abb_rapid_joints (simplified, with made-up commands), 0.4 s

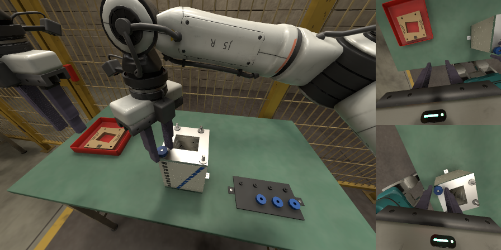R joints 107 0 -81 89 -73 99 -143, 359 74 205, 0 0 -100, 81 -59 0, 40. L joints 129 61 -101 106 -65 107 -141, 388 307 262, 0 0 -100, -14 -99 0, 46. Torso joints 344. Base. Head 1 41. Camera 154 2 472, 76 1 -65, 2 -100 0
T_ROB_R: MoveAbsJ [106.6,0.2,-80.9,88.6,-73.2,99.0,-142.8], v10, fine, tool0;
T_ROB_R: g_MoveTo 40.0;
T_ROB_L: MoveAbsJ [129.4,60.8,-101.0,105.9,-64.6,107.4,-141.1], v10, fine, tool0;
T_ROB_L: g_MoveTo 45.8;
Set_torso [344.5];
Set_base [0.0,0.0,0.0];
Set_head [1.1,40.9];

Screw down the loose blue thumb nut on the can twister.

T_ROB_R: MoveAbsJ [105.7,0.0,-80.0,88.7,-74.2,99.8,-153.8], v10, fine, tool0;
T_ROB_R: g_MoveTo 11.5;
